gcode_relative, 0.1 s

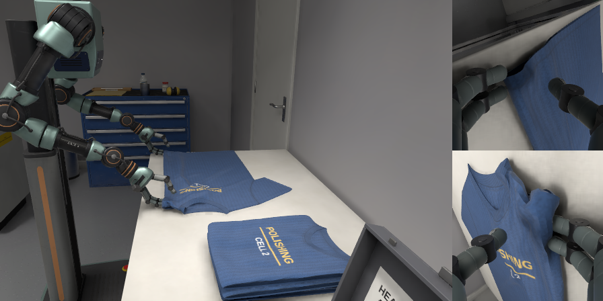R 334 -300 40, 75 -8 -66, -64 19 -75, 41, tips 0 -30 145, 12 28 146, -12 28 146. L 372 278 40, 74 -8 -66, 59 -39 71, 41, tips 0 30 145, 12 -28 146, -12 -28 147. Base. Camera 252 -1380 559, 25 92 -31, 97 -26 2

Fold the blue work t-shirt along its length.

T1 G91 G1 X-9.1 Y1.2 Z0.4 A0.1 B0.2 C0.0 S40.8
T2 G91 G1 X-6.3 Y0.5 Z0.1 A0.2 B0.2 C-0.2 S40.8
